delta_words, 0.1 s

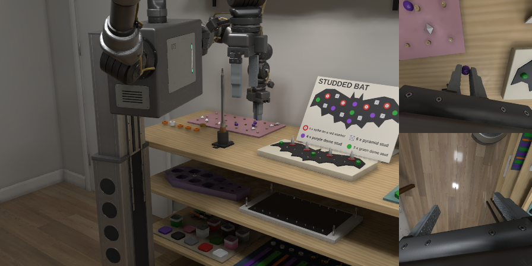R 98 228 1095, 0 100 0, 38 0 92, 110. L 244 577 2109, -1 100 0, 49 0 -87, 17. Base. Camera 679, -1 29 96, 100 2 0

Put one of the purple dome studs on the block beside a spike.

R left 1 near 1 tipaway 0 L right 30 near 45 tipaway 0 close 17 B500500500
